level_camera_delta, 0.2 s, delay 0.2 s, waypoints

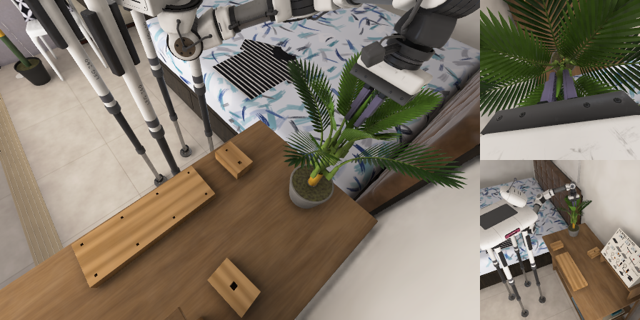R 248 341 317, -19 97 -16, -61 1 79, 13. Base. Camera 754, 1 85 52, 100 -2 0

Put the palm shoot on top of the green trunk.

R500512500501500501487 B500500500
